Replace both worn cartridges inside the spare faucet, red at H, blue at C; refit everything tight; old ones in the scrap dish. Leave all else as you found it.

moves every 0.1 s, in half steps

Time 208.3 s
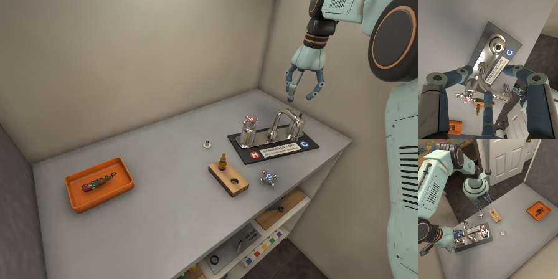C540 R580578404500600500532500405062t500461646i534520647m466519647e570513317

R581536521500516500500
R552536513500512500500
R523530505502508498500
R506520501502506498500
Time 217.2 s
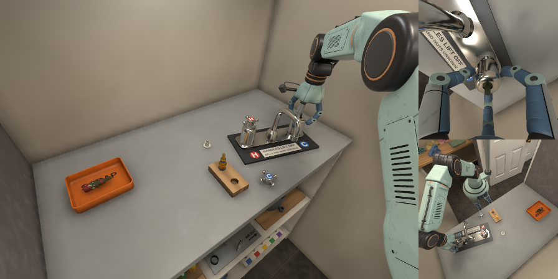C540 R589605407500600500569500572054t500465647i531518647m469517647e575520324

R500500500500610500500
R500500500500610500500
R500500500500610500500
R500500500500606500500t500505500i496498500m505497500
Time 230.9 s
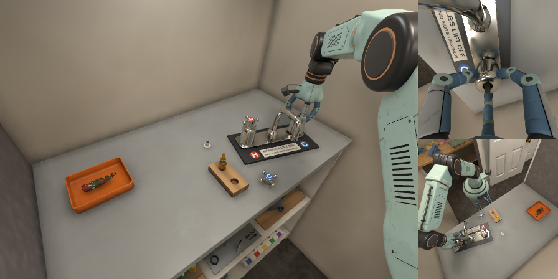C540 R589604407500600500522500597043t500470646i525514646m474515646e575520324

R502494500500394500500
R502494500500396500500
R502494500502396500500t500516494i480490491m521489491
R502494500502394500500
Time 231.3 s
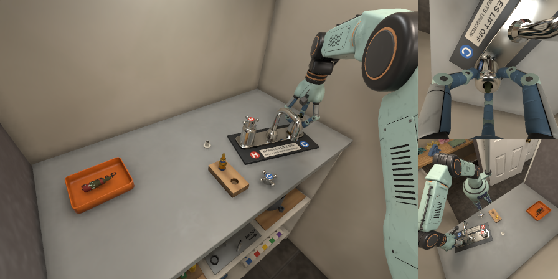C540 R589604407500600500447500585043t500470646i525514647m475515646e575520324

R502494500500394500500
R502494502500394500500
R502494502500396500500
R502492502502394500500i478490490m519488491
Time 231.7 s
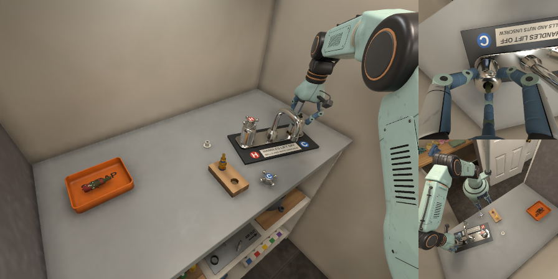C540 R589604407500600499402500521043t500470646i525514647m475516646e575520324

R502494502502394500500
R500494502502394498500
R500494502502396498500
R500494502500394500500
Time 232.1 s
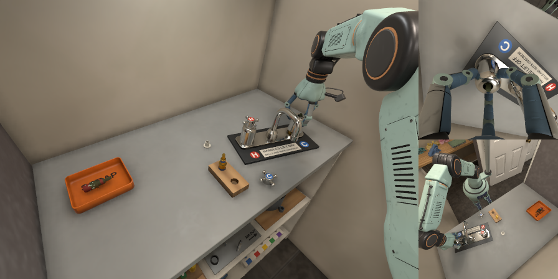C540 R589603407500600500416500446042t500470646i525514647m475516646e575519324

R500498500500398500500
R500500502500416500500
R500498500500442500500
R500500500500468500500
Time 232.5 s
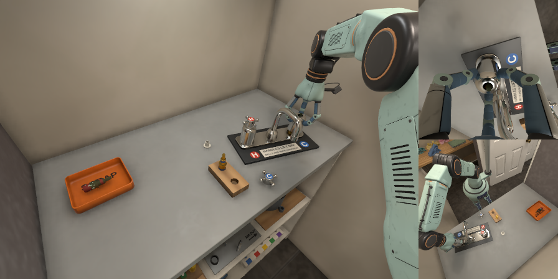C540 R589603407500600499455500411042t500470646i525514646m474516646e575520324

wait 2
R500500500500500500500
hold
R500496500
R500478500
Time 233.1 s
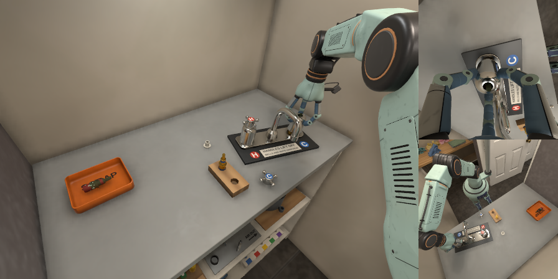C540 R589603407500600499460500409042t500470646i525514646m474516646e575520324

R500456500
R500438498
R500426498
R498422500500504500500
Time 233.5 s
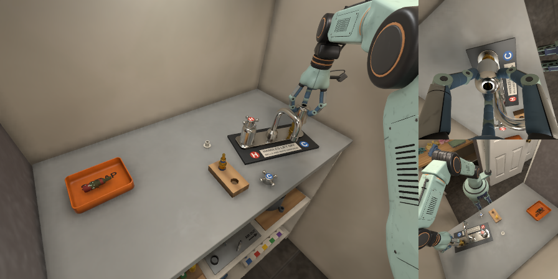C540 R590591407500600500459500409042t500470646i525514646m474516646e575517322

R494424499500510500500
R476428497500526500500
R452436496500544500500
R421452495500564500500
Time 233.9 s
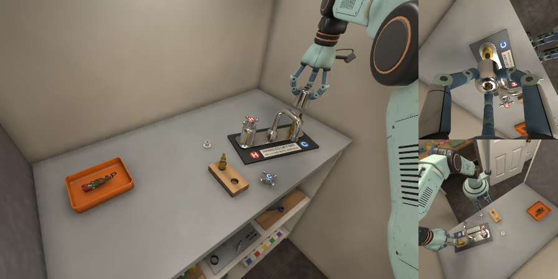C540 R584575407500600500442500418042t500470646i525514646m474516646e573516320

R403470494500580500500
R395486494500596502500
R395500494500608502500
R395510494498612502500
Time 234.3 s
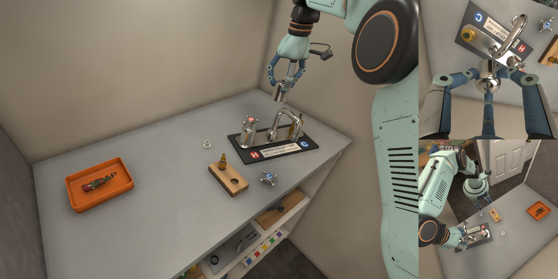C540 R562571405500600500403500475042t500470646i525514646m474516646e565515318

R395518492500610502500
R397528492500612502500
R401534493500612502500
R405544496500612500500
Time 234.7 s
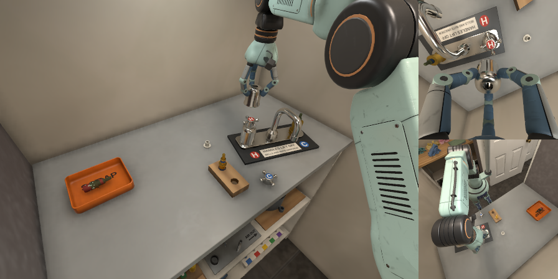C540 R539577404500600500416500555042t500470646i525514646m474516646e556516318

R411552495500610500500
R417564495500604502500
R427572497500594502500
R443586498500578502500
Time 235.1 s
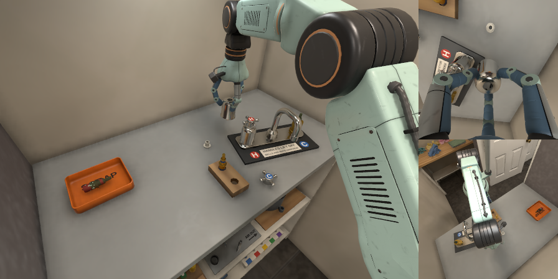C540 R521590403500600500478500598042t500470646i525514646m474516646e548521320

R460592498502560500500i479491490
R478580497502538500500
R492560498500520502500
R500540500500508502500
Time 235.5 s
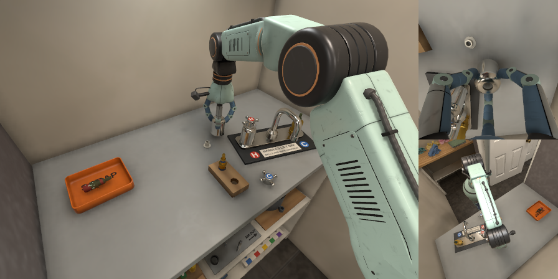C540 R515608402500600500510500600042t500471646i524515646m474515647e545525323

R502524500
hold
R500502500500500500500t500512496i484492494m516491494
Rt500504499i495497499m506497499
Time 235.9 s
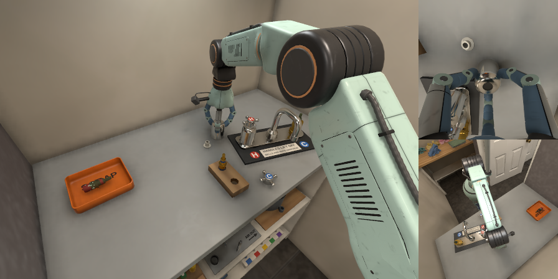C540 R516611402500600500511500599043t500470646i524515646m474515647e544526323

Rt500499500i501501500m499500500
Rt500497500i502502500m497501500
Rt500496500i503502500m496502500
hold
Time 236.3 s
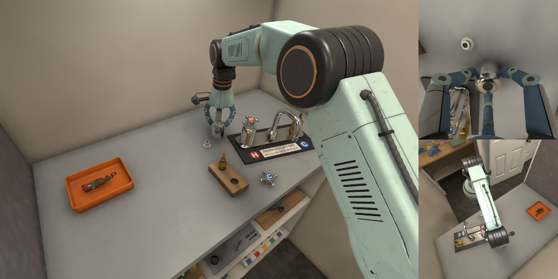C540 R516611402500600500511500599049t500467646i527516647m471517647e544526323

Ri503502500
R500496500i503501500
R500480500t500499500
R500460500
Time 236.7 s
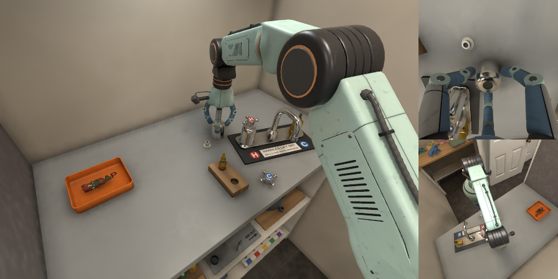C540 R516609402500600500511500599054t500465646i530518647m469518647e545526323

R504444501500508500500
R512434501500518500500t500501500i499499500m502499500
R538430502500534500500t500505499i493496498m507496498
R565434504500552500500t500501500i499499500m501499500
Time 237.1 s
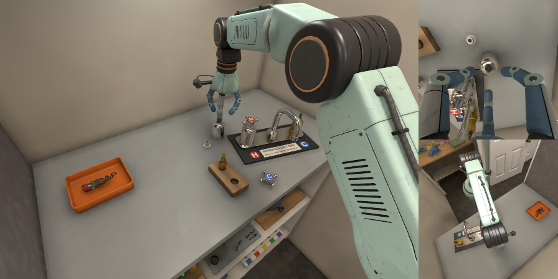C540 R519596403500600500524500597051t500466646i529517647m471517647e547522321

R583440505500574500500t500506498i492495497m508495497
R593450505500590500500t500499501i502501501m498501501
R597460504498602500500t500499501
R601464505498610500500m496502501
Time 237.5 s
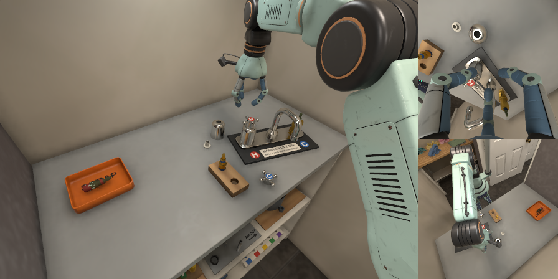C540 R539584404500600500578500562047t500468646i527515646m473515646e556516318

R601470507498610500500
R603474508500610498500
R605480506500612498500
R603486506500610498500
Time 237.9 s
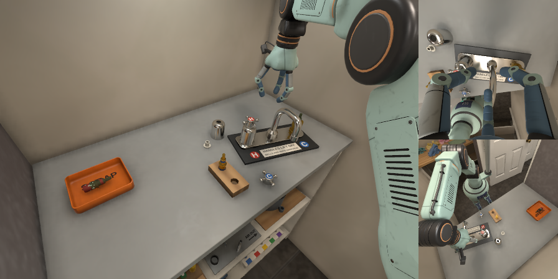C540 R561579405500600500599500484049t500467647i528516647m471516646e564514318

R605494508500606500500
R603502508500596500500
R593518505498582500500
R575532504498564498500
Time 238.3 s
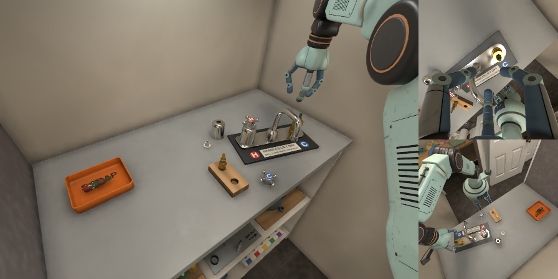C540 R583579407499600500563500422050t500467647i528516647m471516646e573516320

R546534504500542498500
R518530502500526498500
R504522501
R500512500500502500500
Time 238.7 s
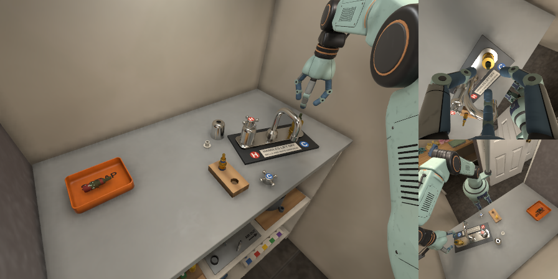C540 R589586407500600500544500410050t500467647i528516647m471516646e575517321

hold
R500500500
hold
hold
R500520500
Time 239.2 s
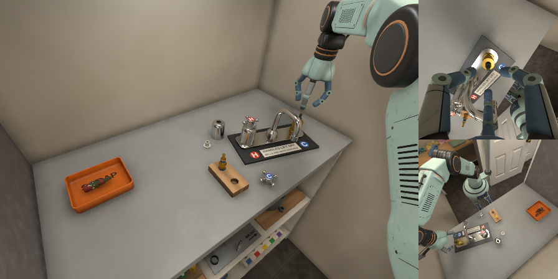C540 R589586407500600500544500410050t500467647i528516647m471516646e575517321

R500542500
R500556502
R500560502
R500558500
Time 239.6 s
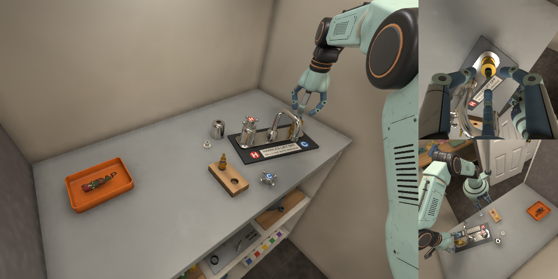C540 R589597407500600500544500410050t500467647i528516647m471516646e575518323

R500554500
R500538500
R500522500t500506500i495497500m504498500
R500510500
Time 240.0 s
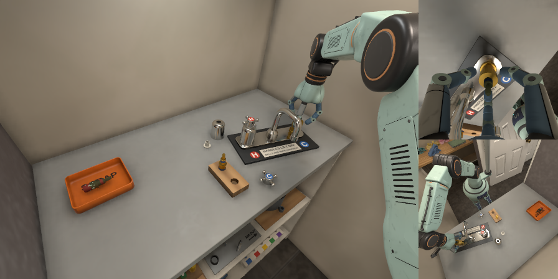C540 R590606407500600500544500410048t500468647i528516647m472516646e575520324

R500506500t500506500i495497500m504498500
Rt500506500i495497500m504498500
Rt500506500i495497500m504498500
Rt500506500i495497500m504498500
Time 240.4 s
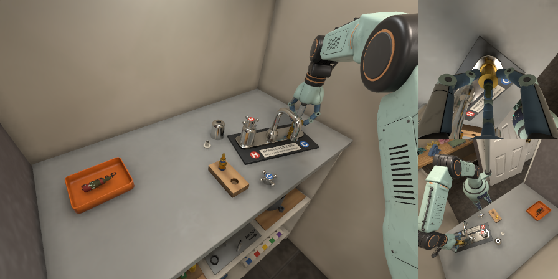C540 R590606407500600500544500410034t500476647i522512647m477513646e575520324

Rt500500499i499500499m504498500
Rt500506497i492495496m506496497
Rt500517492i480488489m518489490
Rt500521490i476486486m522487487
Rt500520491m521488488
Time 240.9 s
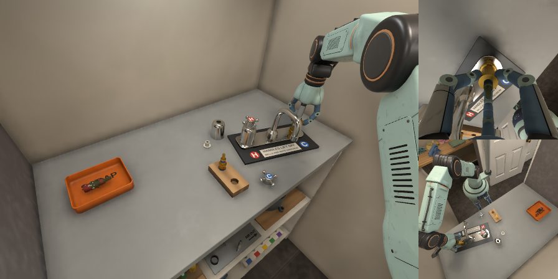C540 R590607407500600500544500410030t500478646i520511646m479512646e575520325

Ri477487487
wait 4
R500496498
hold
Rt500520491i476487486m522486487
Rt500522489i473485484m525485485
Rt500525487i470483481m528483482
R498496500500494500500i469483480m529483481
R498496500500484500500
R498496498500470500500t500526487
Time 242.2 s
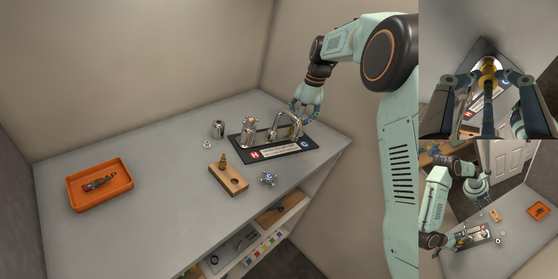C540 R590607407500600500547500412029t500478646i519511646m479512646e575520324

R498496498500454500500
R498496498500432500500
R500496498500410500500
R500496498500398500500
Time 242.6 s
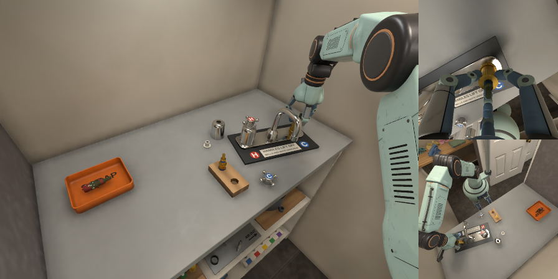C540 R589607407500600500584500446029t500478646i519511646m479512646e575520324

R500496498500390500500
R500496498500390500500
R500496498500390500500
R502496498500390500500
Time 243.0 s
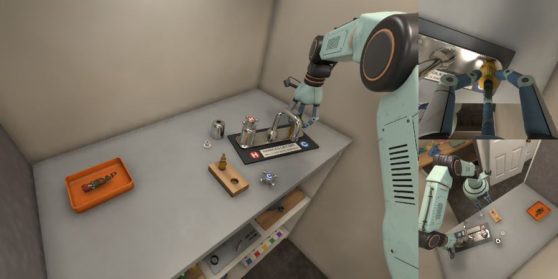C540 R589606407500600500597500524029t500478646i519512646m479512646e575520324

R502496498500390500500
R502496498500392500500
R502496500500390500500i471482480m530484480
R504496501500392500500
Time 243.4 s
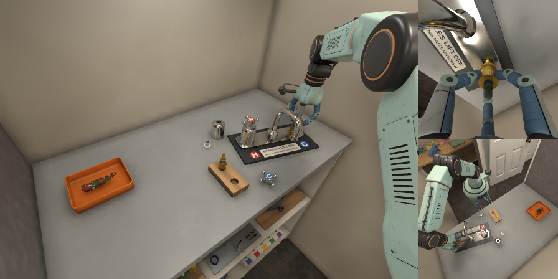C540 R589606407500600500549500587029t500478646i519511646m479512646e575520324

R504496501502390500500
R502496500502392500500
R502496502500390500500
R502496502500392498500
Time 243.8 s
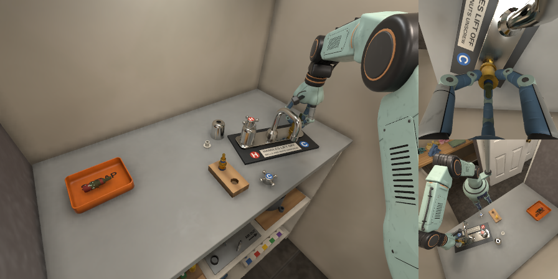C540 R589606407499600499470500595029t500478646i519511646m479512646e575520324

R502496502502392498500
R502496502502390500500
R502496502500392500500
R501496504500390500500
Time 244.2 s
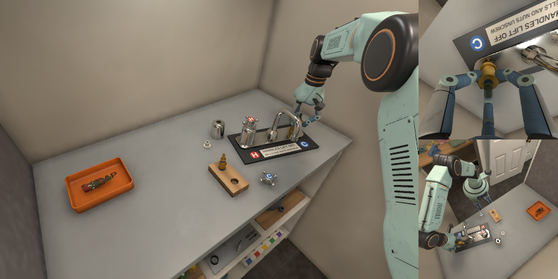C540 R590606407500600499410500544029t500478646i520511646m479512645e575520324

R499496504502390500500
R500496502502392500500
R500496502502392500500
R498496502502392500500
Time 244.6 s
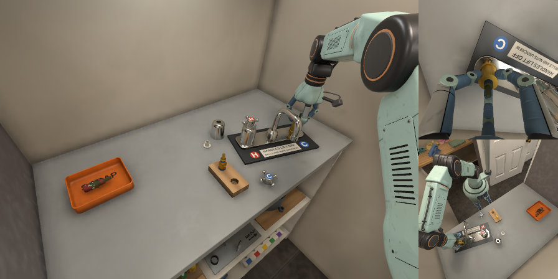C540 R590606407500600499406500465029t500478646i520511646m480512646e575520324

R498496502502392500500
R498496502500404500500
R498496502500424500500
R498496502500454500500t500514494i483491492m516490492
